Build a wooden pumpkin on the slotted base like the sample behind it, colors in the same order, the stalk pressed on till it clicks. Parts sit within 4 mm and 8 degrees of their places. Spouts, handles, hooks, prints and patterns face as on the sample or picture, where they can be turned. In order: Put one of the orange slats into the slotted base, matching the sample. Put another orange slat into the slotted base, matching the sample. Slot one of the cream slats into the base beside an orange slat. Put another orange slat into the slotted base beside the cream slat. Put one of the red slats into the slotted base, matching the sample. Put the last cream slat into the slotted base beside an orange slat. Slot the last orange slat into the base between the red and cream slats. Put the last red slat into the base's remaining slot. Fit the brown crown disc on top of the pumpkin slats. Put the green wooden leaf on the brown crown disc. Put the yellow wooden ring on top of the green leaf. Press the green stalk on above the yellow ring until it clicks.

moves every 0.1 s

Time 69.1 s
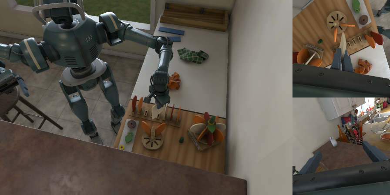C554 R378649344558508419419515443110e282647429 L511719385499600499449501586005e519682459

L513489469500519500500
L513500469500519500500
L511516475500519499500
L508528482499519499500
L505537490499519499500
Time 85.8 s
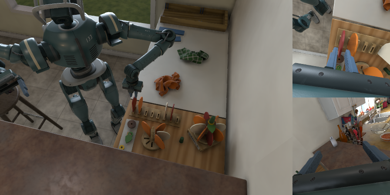C554 R378649344558508419419515443110e282647429 L476754427500600498597500474020e527690484

L500530500
L500527500
L500518500500501500480
L500509500
L500505499500500500500
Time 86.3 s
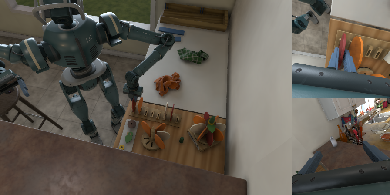C554 R378649344558508419419515443110e282647429 L476765427500600498596500473010e526695484

hold
hold
hold
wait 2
L500496500
L500489500
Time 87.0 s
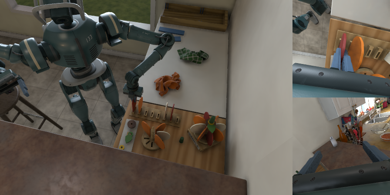C554 R378649344558508419419515443110e282647429 L476765427500600498596500474005e526695484

L500479500
L500472500500499500500
L500462500500497500500
L501454499500494500500e503479501
L502454496501488500500e503478498
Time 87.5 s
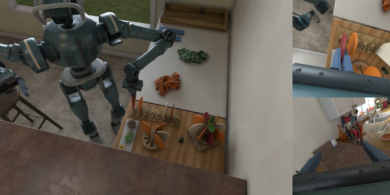C554 R378649344558508419419515443110e282647429 L476748427500600498598500478005e527688484

L503460492501483500500e502481495
L504469489501481500500
L505476486500481500500
L506482485500481500500
L506486485500481500500
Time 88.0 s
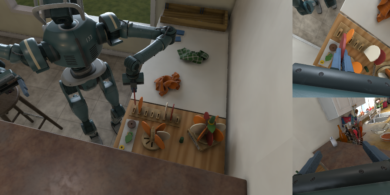C554 R378649344558508419419515443110e282647429 L479732421500600499599500511005e527681480

L506488483500481500500
L507490482500481500500
L507491482500481500500
L507492483500481500500
L507492482500481500500
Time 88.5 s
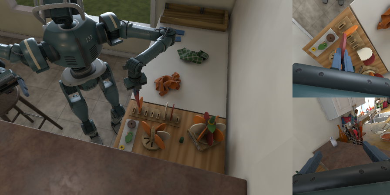C554 R378649344558508419419515443110e282647429 L482727412500600500589500545005e525679474

L507492482500481500500
L507492482499481499500
L507493482499480499500
L507493482500480500500
L507492482500481500500e495494487
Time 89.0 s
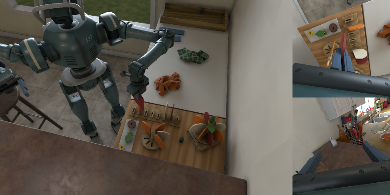C554 R378649344558508419419515443110e282647429 L486723403500600499568500574005e523677468

L507492482500481500500e495492488
L507493482500481500500
L507493482500481500500
L507492482500481500500
L507492482499481500500
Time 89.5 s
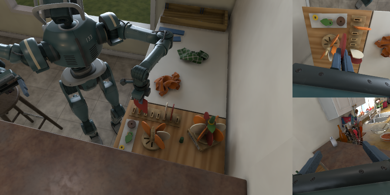C554 R378649344558508419419515443110e282647429 L489718393500600500538500592005e520674461

L507493482499481500500
L507493482500481500500
L507492483500481500500
L507492483500481500500
L507493482500481500500
